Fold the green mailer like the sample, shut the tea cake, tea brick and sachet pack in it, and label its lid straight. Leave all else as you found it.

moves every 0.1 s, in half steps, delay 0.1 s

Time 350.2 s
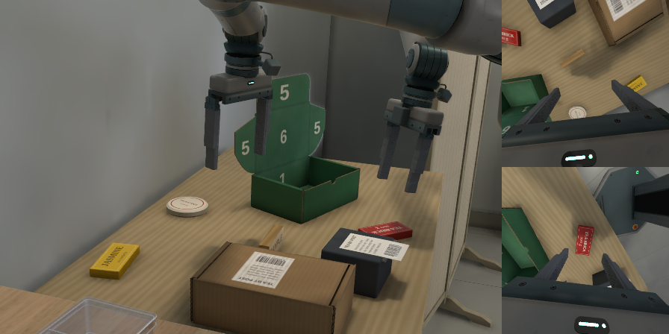C518 R581615573484598492545500410083e602512654 L495597552496600504432501426128e493501470

hold
hold
hold
hold
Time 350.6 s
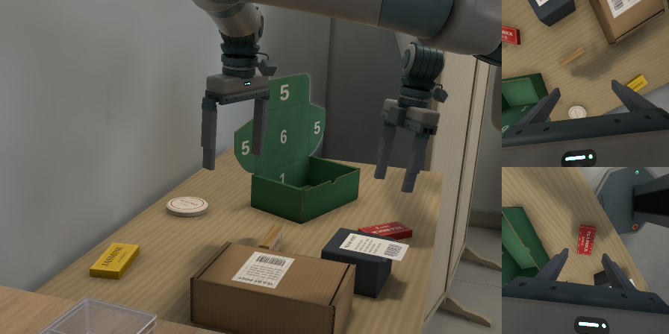C518 R581615573484598492545500410083e601512654 L495597552497600504432501426128e493501470

hold
hold
hold
hold
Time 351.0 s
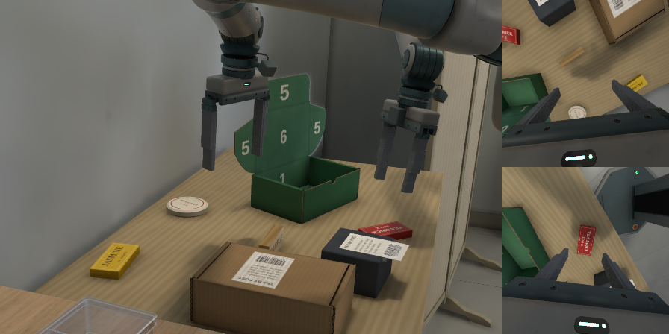C518 R581615574484598492544500410083e601512654 L495598552497600504432501426128e493501470

R499532498
R494566499
R492592498
R492600498
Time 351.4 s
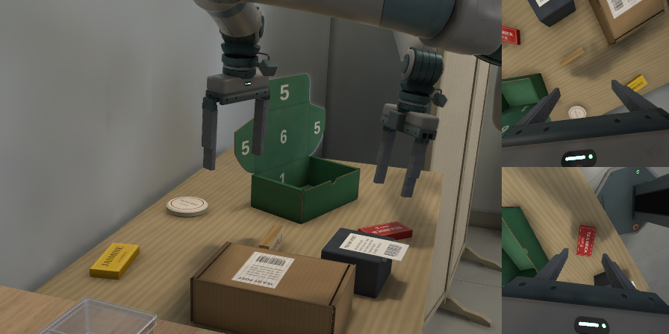C518 R580621573485599492544500410083e600519654 L495597552497600504432501426128e493501470

R494602499
R500598500
R503578501
R503552501
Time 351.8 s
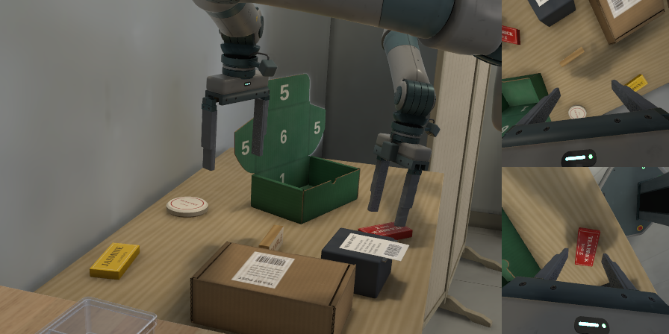C518 R579636573485599492545500410083e600531653 L495597552497600504432501426128e493501470

R503530501
R502514499
R502506499
hold
